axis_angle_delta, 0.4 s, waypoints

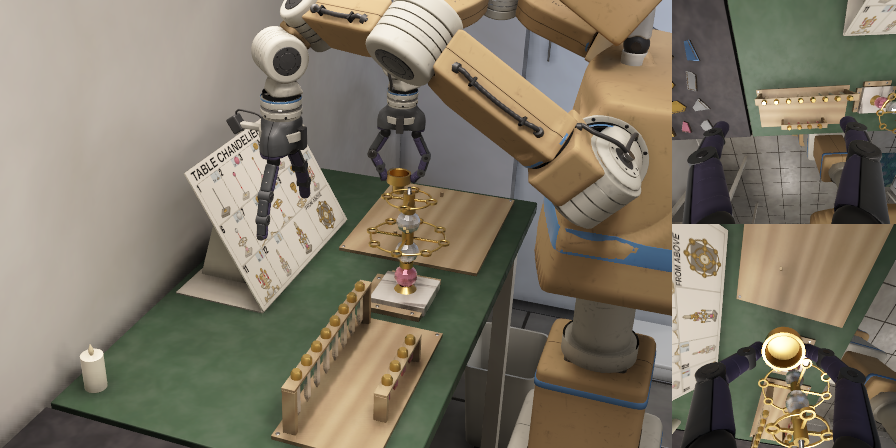R 441 -207 194, 1 0 -100, -97 -23 -1, 41, tips 0 -30 146, 0 28 146. L 461 277 334, 0 0 -100, 0 -100 0, 126, tips 0 75 146, 0 -74 147. Base. Camera -73 1383 934, 34 -82 -45, -93 -38 0

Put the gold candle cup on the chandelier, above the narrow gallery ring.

right position: -3.1 6.3 6.9; rotation: -0.01 0.02 1.00 13.9; gripper: 2.6; thumb: 0.0 1.9 -0.6; index: 0.0 -2.7 -0.9
left position: 0.0 0.1 0.0; rotation: -0.99 -0.10 -0.04 0.1
base: 0.0 0.0 0.0
